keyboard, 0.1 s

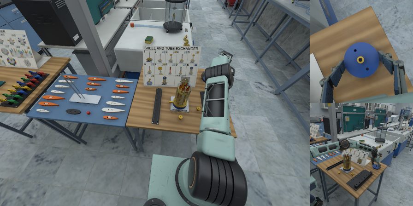R 461 681 753, 11 93 36, 96 0 -28, 99. Base. Camera 704, 0 81 59, 100 0 0

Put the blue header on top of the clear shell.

> r8 q1 x10
